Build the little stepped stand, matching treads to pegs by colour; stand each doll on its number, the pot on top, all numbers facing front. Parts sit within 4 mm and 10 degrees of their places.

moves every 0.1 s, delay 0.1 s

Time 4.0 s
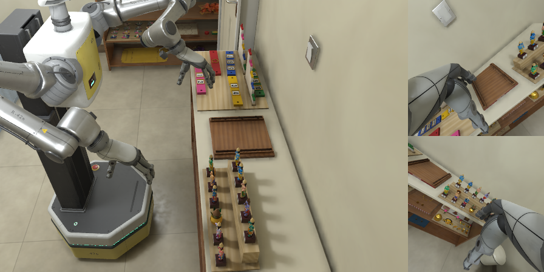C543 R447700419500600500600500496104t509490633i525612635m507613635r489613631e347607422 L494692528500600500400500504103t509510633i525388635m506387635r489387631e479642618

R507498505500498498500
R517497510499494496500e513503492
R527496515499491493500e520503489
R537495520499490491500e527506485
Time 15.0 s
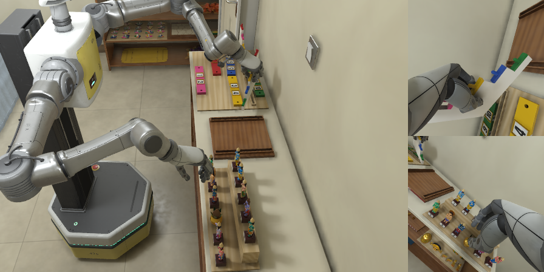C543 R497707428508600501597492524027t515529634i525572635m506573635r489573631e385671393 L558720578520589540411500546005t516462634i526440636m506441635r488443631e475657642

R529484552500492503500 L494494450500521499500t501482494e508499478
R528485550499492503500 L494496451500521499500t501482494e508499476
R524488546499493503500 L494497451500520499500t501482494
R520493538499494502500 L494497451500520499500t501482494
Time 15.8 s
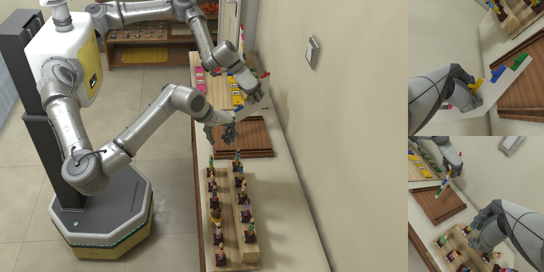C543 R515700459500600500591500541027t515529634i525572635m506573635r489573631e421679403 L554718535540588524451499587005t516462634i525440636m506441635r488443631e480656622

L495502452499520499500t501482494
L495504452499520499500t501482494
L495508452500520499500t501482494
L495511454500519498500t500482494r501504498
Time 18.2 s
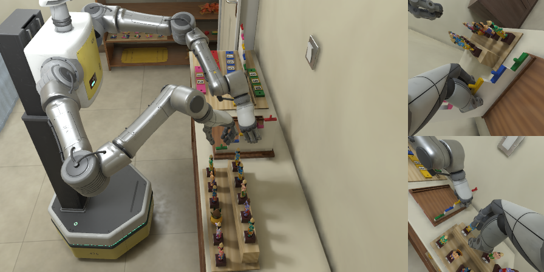C543 R515700459500600500591499541027t515529634i525572635m506573635r489573631e421680403 L551735497542591502501497600005t516462634i525440636m506441635r488443631e480666589

L498499501500500501500t500482494
Lt499482494
Lt499482494
Lt499487495i498507497m500502499
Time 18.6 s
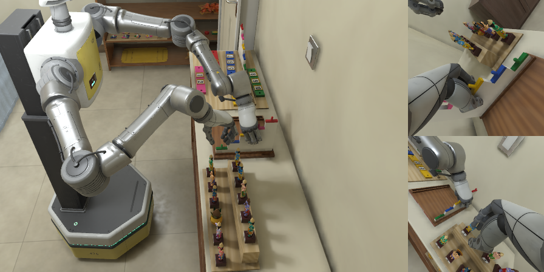C543 R515700459500600500591499541027t515529634i525572635m506573635r489573631e421680403 L551736497540592502501497600005t516462634i525440636m506441635r488443631e480667587

Lt500495499i499502499m500501500r500501500
Lt500501500i500499500m500499500r500499500
hold
Li500499500m500499500r500499500
Lt500500499i500499500m500499500r500498500
L498498502t500502500i500497500m500497500r500497500
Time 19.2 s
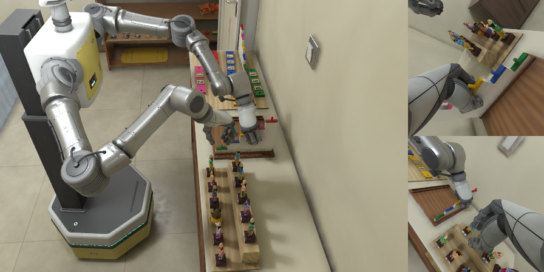C543 R515700459500600500591499541027t515529634i525572635m506573635r489573631e421680403 L551736497540592502501497600009t516464635i525438636m506440635r488442631e480667587

Lt499506500i500492500m500492500r500491500
L498496501t499509500i500490500m500489500r500491499
L494489501t499506500r500491500
L489479501t500502500r500493500
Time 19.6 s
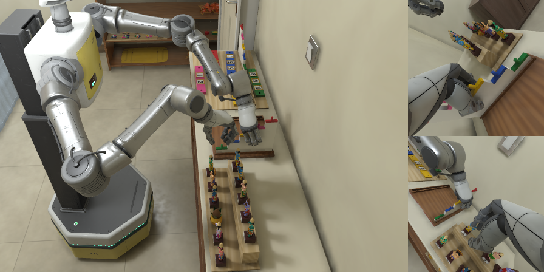C543 R515700459500600500591499541027t515529634i525572635m506573635r489573631e421680403 L551736497540592502501497600024t515471634i525430636m506430635r488433631e480667588

L486470501e500476509
L483465502
L478460505499498500500
L472459511500496500500
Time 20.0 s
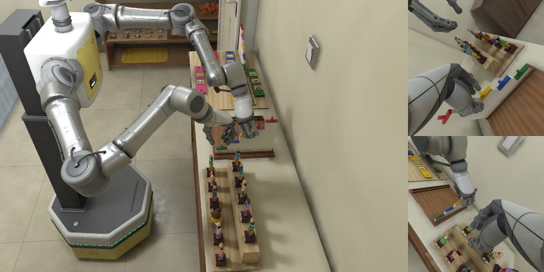C543 R515700459500600500591499541027t515529634i525572635m506573635r489573631e421680403 L546724497540592502501497600027t515471634i525428636m506428635r488427631e480657592

L466463522500493500500
L462472533500490500500
L461484541499487501500
L462494545499485501500
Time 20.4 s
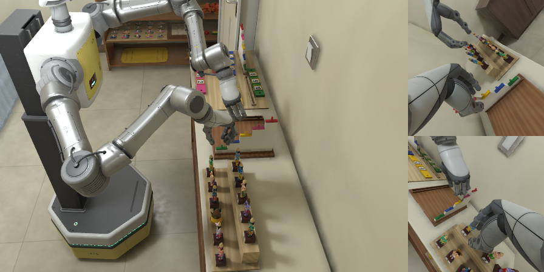C543 R515700459500600501591499541027t515529634i525572635m506573635r489573631e421680403 L532710507541591506489498599027t515471634i525428636m506428635r488427631e479642607

L467501549500484501500
L472503552500483500500
L479502554500481500500e491503540
L486501557501480501500e489499537
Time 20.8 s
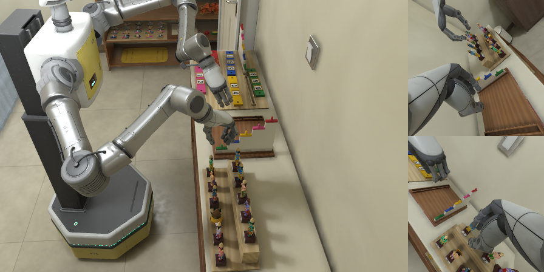C543 R515700459500600501591499541027t515529634i525572635m506573635r489573631e421680403 L520710528539591514467499594027t515471634i525428636m506428635r488427631e477642627

L495500558501480501500e487497535
L501499558501479500500
L506498557501479500500
L510496557501479500500
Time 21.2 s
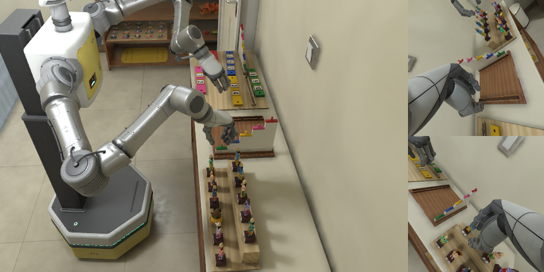C543 R515700459500600501591499541027t515529634i525572635m506573635r489573631e421680403 L518710551533591525441499581027t515471634i525428636m506428635r488427631e472642643

L514496557501479500500e486496524
L517495557501479500500e485494524
L519495557501479500500e486497521
L520495557501480500500e487499519
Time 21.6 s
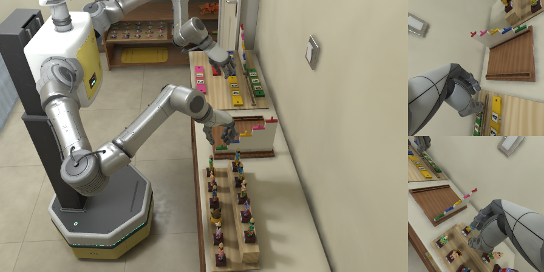C543 R515700459500600500591499541027t515529634i525572635m506573635r489573631e421680403 L525708574524591533421499561027t515471634i525428636m506428635r488427631e465640655

L521495557501481499500e488499516
L520496556501482499500e488499516
L519497556500483499500e489501514
L519497556500484499500
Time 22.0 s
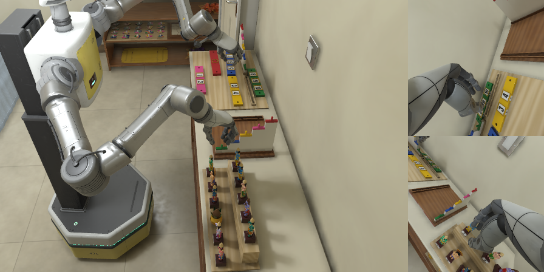C543 R515700459500600500591499541027t515529634i525572635m506573635r489573631e421680403 L533706597515591539407499538027t515471634i525428636m506428635r488427631e459639663

L519498557501485500500
L518500556501487500500
L518501556501488499500e491504511
L517503556501490499500e492505510
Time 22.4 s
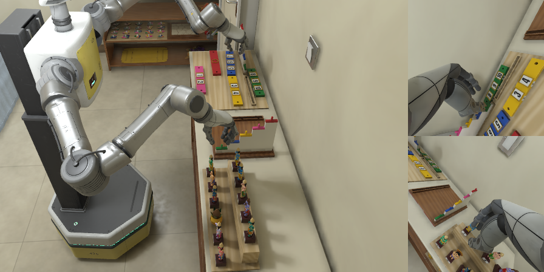C543 R515700459500600500591499541027t515529634i525572635m506573635r489573631e421680403 L541706620507591541402499518027t515471634i525428636m506428635r488427631e455640669

L516504556501492499500e492506510
L515506557500494499500e492507510
L514508556500495499500e493508509
L514510556500496499500e496510507
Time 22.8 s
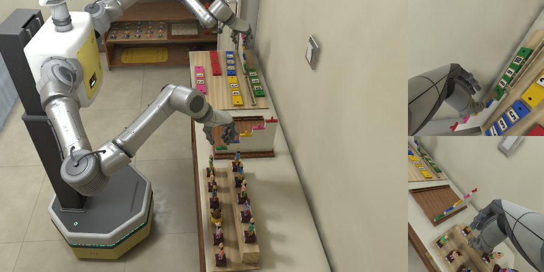C543 R515700459500600500591499541027t515529634i525572635m506573635r489573631e421680403 L549709644502591542400500507027t515471634i525428636m506428635r488427631e450642674

L514514555501497500500e498512505
R499499500 L512519553501497500500e501514503
L508523543500497499500e503516502
L505525532e502516502
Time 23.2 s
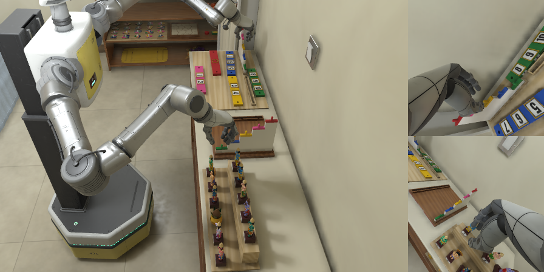C543 R515700459500600500591499541027t515529634i525572635m506573635r489573631e421680403 L555716666500591542400499501027t515471634i525428636m506428635r488427631e448646677

L501518518
L500508507
hold
hold
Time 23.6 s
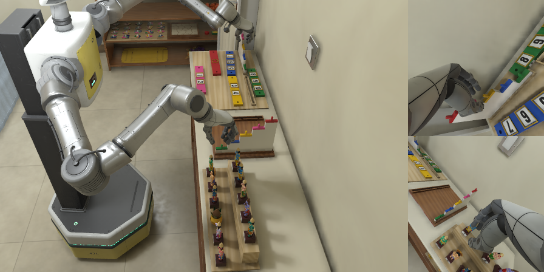C543 R515700459500600500591500541027t515529634i525572635m506573635r489573631e421680403 L556722672500591542400500501027t515471634i525428636m506428635r488427631e448650678

hold
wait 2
L498499500
L498503502
L499510505
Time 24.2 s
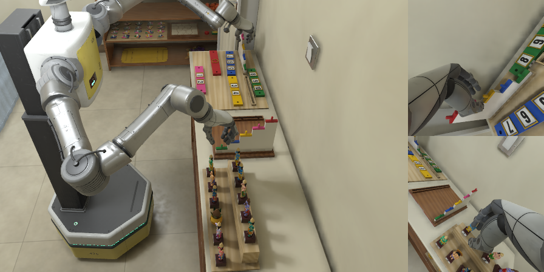C543 R515700459500600500591500541027t515529634i525572635m506573635r489573631e421680403 L556722672500591542400500501027t515471634i525428636m506428635r488427631e448650678

L499520509
L499528512
L499530513
L499526512
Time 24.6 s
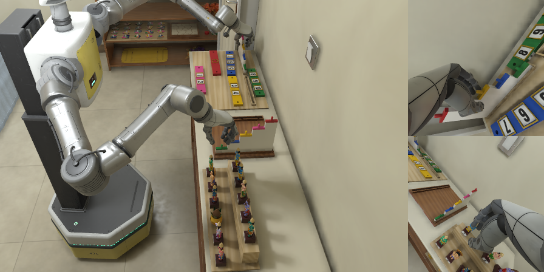C543 R515700459500600500591500541027t515529634i525572635m506573635r489573631e421680403 L556731676500591542400500501027t515471634i525428636m506428635r488427631e449655678

L498517509t501496500i500505500m500504500r500503500
L498508504t501494500i500506500m500505500r500505500
Li500506500m501505500
Lt501495500i500506500m501505500r500505500
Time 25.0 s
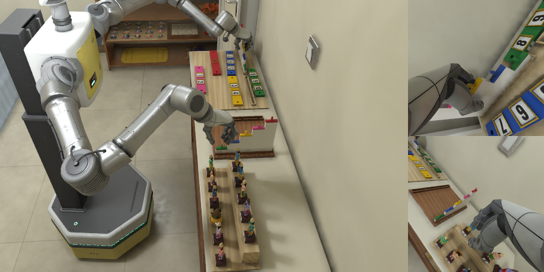C543 R515700459500600500591500541027t515529634i525572635m506573635r489573631e421680403 L556738679500591542400500501019t516467634i525432636m506432635r488430631e449659679

L499499500t501496500i500506500m500505500r500505500
Lt501496500i500507500m500505500r500505500
Lt501496500i499507500m500506500r500505500
Lt500501500i499502499m500506500r500505500
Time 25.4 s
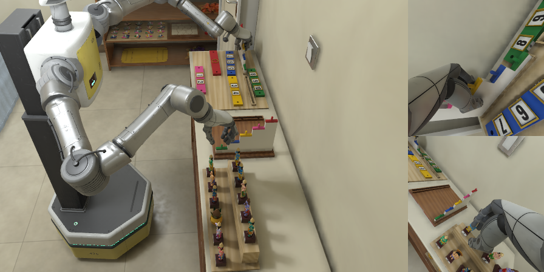C543 R515700459500600500591500541027t515529634i525572635m506573635r489573631e421680403 L556738679500591542400500501008t516463634i526439636m507438636r488436631e449659679

Lm500506500r500505500
Lt501494498i499506498m500501499r500506500
Lt502486496i499509498m500500498r500507500
Lt502480494i498512497m499502498
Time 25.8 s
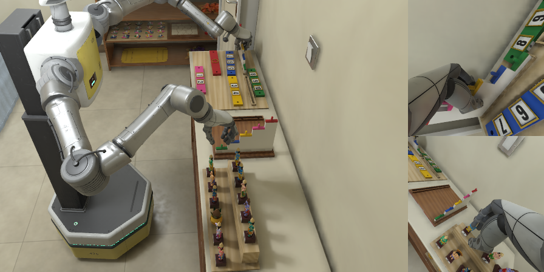C543 R515700459500600500591500541027t515529634i525572635m506573635r489573631e421680403 L556738679500591542400500501007t516464634i525441636m507441636r488443632e449659679

Lt502479493m499504498r500503499
Lt502480494i498512496m500503499r501505498
Lt502480493i498512495
Lt502481494
Lt502481494
Lt502481493
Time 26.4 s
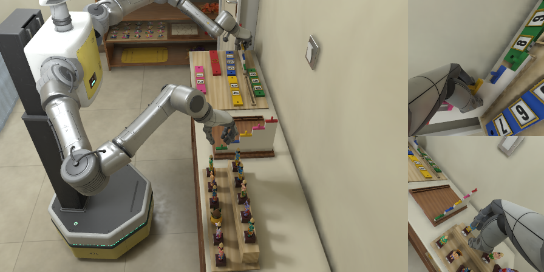C543 R515700459500600500591500541027t515529634i525572635m506573635r489573631e421680403 L556738679500591542400500501005t516463635i525442636m507442635r489444632e449659679

Lt502481493
Lt502481493m500502499
L499493500t502481493
L499483500t502481494e501490498
L498473494501502500500t502481494e499485499
L497469483501505500500t502481494e498482499
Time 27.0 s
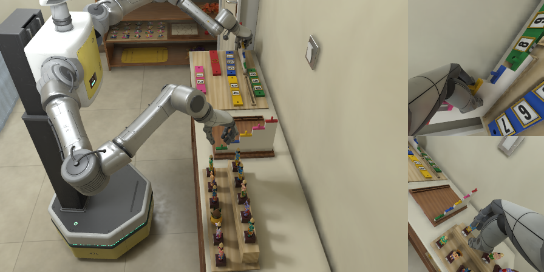C543 R515700459500600500591500541027t515529634i525572635m506573635r489573631e421680403 L556734679501591542400500501005t516463634i525442636m507442635r489444632e449658679

L496472468501510500500t502481494m499501500
L496478454500516500500t502481494
L495484445500519500500t502481493i498512495
L495487442501520500500t502481493
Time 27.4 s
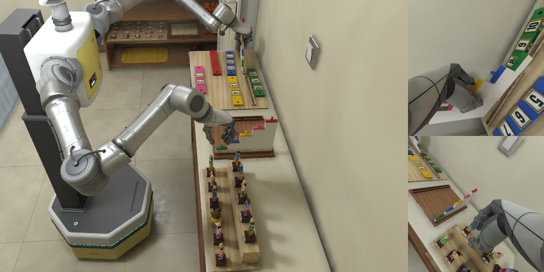C543 R515700459500600500591500541027t515529634i525572635m506573635r489573631e421680403 L555724665508590543402500518005t516463635i525442636m506442635r489444632e447651680

L495489441501520500500t502481494e506492493
L494491440500521500500t502481494r500505497
L494492440500521500500
L494494441500521500500
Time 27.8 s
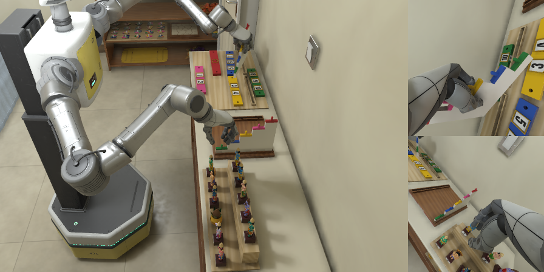C543 R515700459500600500591500541027t515529634i525572635m506573635r489573631e421680403 L553720641521589540411500546005t516463635i525442636m506442635r489444632e448648678

L495494441500521500500e514495486
L495496441501520500500
L495496441501520500500
L494497441500521500500
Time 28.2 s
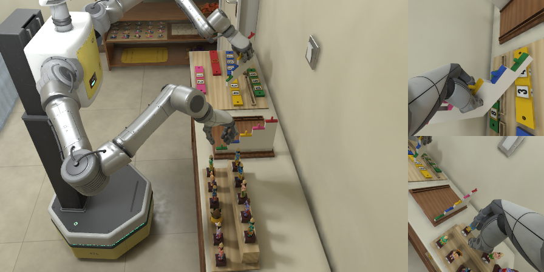C543 R515700459500600500591500541027t515529634i525572635m506573635r489573631e421680403 L551718616532589534428499569005t516463635i525442636m506442635r489444632e453646673

L494498442500521499500e518496479
L494498442500521499500
L495499442500520499500
L495501443500520500500
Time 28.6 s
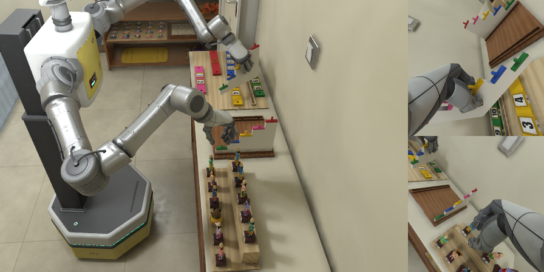C543 R515700459500600500591500541027t515529634i525572635m506573635r489573631e421680403 L550718591541588523452499588005t516463635i525442636m506442635r489444632e460645665

L495503443500521500500
L495503443499521499500
L495505443499520499500e521492459
L495509445500520499500e520488453
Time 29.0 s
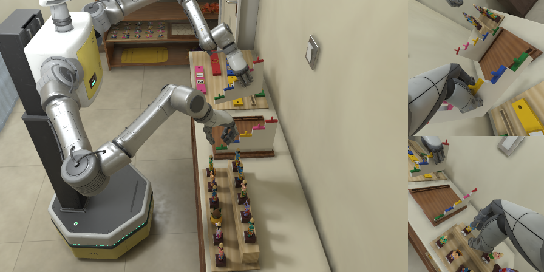C543 R515700459500600500591500541027t515529634i525572635m506573635r489573631e421680403 L548720567547588510479500598005t516463635i525442636m506442635r489444632e468643652

L496513454500517499500e517493457
L496520470500511499500t503481494i497513495m501500500r500504498e513505470
L497519486499505500500
L497512497499502500500
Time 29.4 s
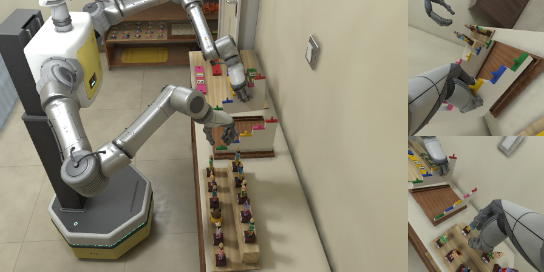C543 R515700458500600500591499540027t515529634i525572635m506573635r489573631e421680403 L547727549549587501500499600005t516463635i525441636m506441635r489444632e474641636

L498503501
L498500501
hold
hold
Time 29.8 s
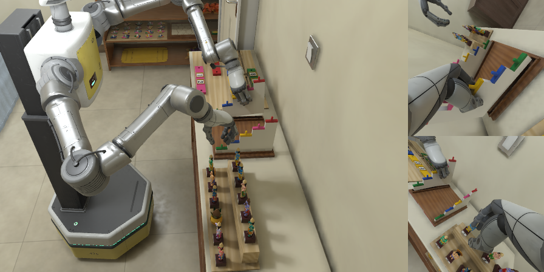C543 R515700459500600500591499541027t515529634i525572635m506573635r489573631e421680403 L547729549548587500501500600005t516463635i524441636m507441636r489444632e475644635

hold
L499500501501500501500e502497492
L499502500502501502500e503494486
L499502498503501502500e504495484
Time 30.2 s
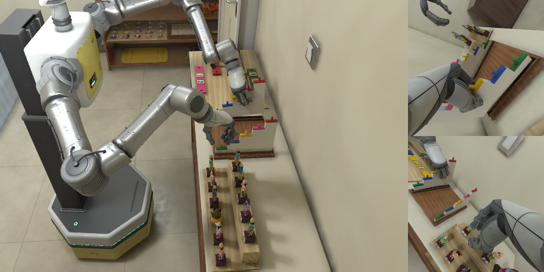C543 R515700459500600500591500541027t515529634i525572635m506573635r489573631e421680403 L547729549548588500501499600005t516463635i524441636m507441636r489444632e475644635

L498502497503501501500
L498504499
L497507501501500501500
L496507501
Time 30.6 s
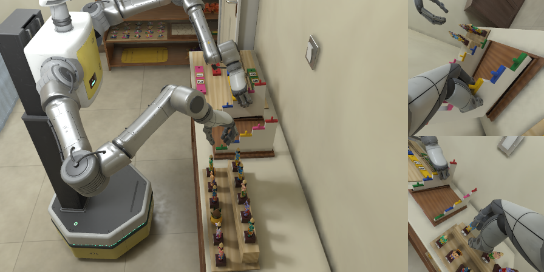C543 R515700458500600500591499540027t515529634i525572635m506573635r489573631e421680403 L547731548546589503502496600005t516463635i524441636m507441636r489444632e476642631

L495505500
L497505501500500501500t503482494i498515494
L500506501499500503500e503502490
L502506501499500504500e504507491
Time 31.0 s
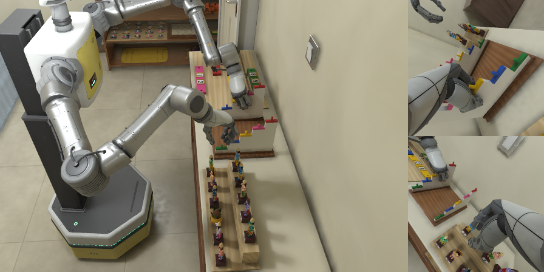C543 R515700459500600500591499541027t515529634i525572635m506573635r489573631e421680403 L547734548544590503502496600005t516463635i525441636m507441636r489444632e477644630

L502505501500500504500e504514496
L500503501500500503500e503515500
Le501509501
hold
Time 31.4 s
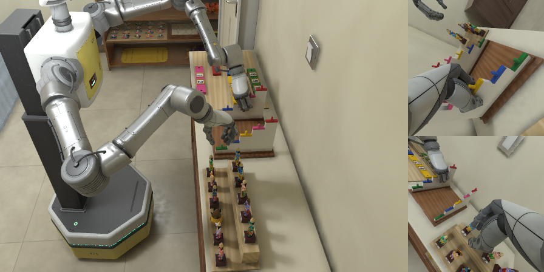C543 R515700459500600500591500541027t515529634i525572635m506573635r489573631e421680403 L548736548540592502503497600005t516463635i525441636m507441636r489444632e477646628

hold
Lt502486496i498511496r500503499
L498499501t501495499i499504499r500501500
Lt500501500i500499500m500499500r500499500
L498499501
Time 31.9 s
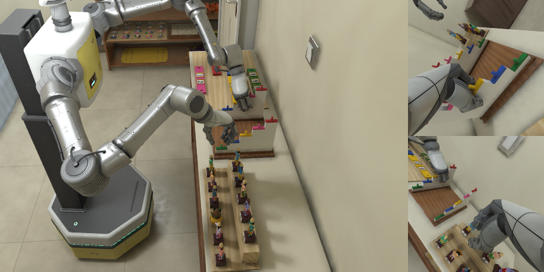C543 R515700459500600500591499541027t515529634i525572635m506573635r489573631e421680403 L548736548540592502503496600006t516464635i525441637m507441636r489444632e477646629

Li500499500m500498500r500499500
Lt500500499i500499500r500499500
Lt500502500i500497500m500497500r500497500
L498497501t499506499i500489500m500493500r500492500
L494489500t499508500i499488500m500490500r500490499
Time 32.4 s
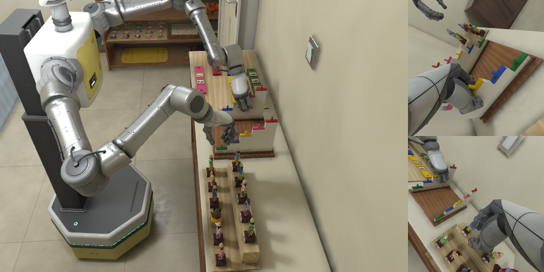C543 R515700459500600500591499541027t515529634i525572635m506573635r489573631e421680403 L548736548540592502503496600012t516466635i525438637m507438635r489441632e477646629

L490479500i499491499m500491500r500492499e497485501
L486471500t500502500r500491500e494478503
L484465501t500498500i500501499m500499500r500496500e492474505
L481459502500498501500t500499500i500499500m499498500r500495500
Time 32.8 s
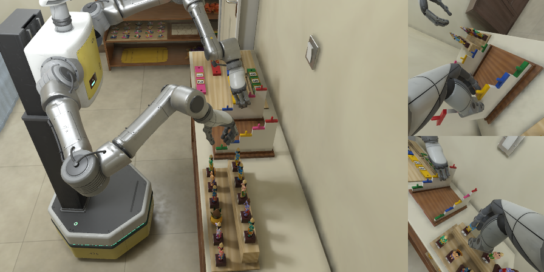C543 R515700459500600500591500541027t515529634i525572635m506573635r489573631e421680403 L544727548540592502503496600028t515472634i524427636m507428635r489429631e476639630

L481452505500495501500
L482452512500490501500t499503500i500496500m500496500r500495500e479455504
L486455519500485501500t500501500i500499500m500499500r500499500e476454503
L492466524500481501500t499504500i500497500m500497500r500497500e481473511
